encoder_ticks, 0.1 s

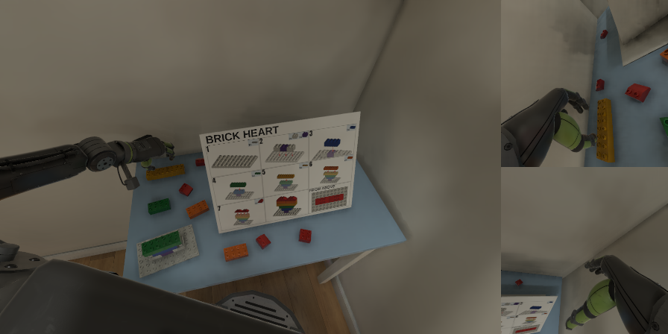R joints 109 17 -59 64 -117 104 -141, 585 -109 550, -1 0 -100, 100 0 -1, 96, tips 15 -12 123, 21 106 124, 4 106 125, -13 107 122, -28 104 102. L joints 22 79 -52 100 60 -17 -7, 459 420 68, 26 17 -95, -83 55 -12, 49, tips 15 -15 125, 24 -79 126, 6 -79 125, -10 -40 66, -22 -39 60. Torso joints 471. Base. Camera 95 21 651, 58 15 -80, 25 -97 0
3284,2239,1376,2782,711,3232,449,96,15,-12,123,21,106,124,4,106,125,-13,107,122,-28,104,102,2300,2949,1452,3182,2735,1859,1968,49,15,-15,125,24,-79,126,6,-79,125,-10,-40,66,-22,-39,60,471,0,0,2048

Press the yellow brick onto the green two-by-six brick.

3284,2239,1376,2782,711,3231,448,96,15,-12,123,21,106,124,4,106,125,-13,107,122,-28,104,102,2212,2909,1575,3212,2529,1740,2250,49,15,-15,125,24,-79,126,6,-79,125,-10,-40,66,-21,-39,60,472,0,0,2048
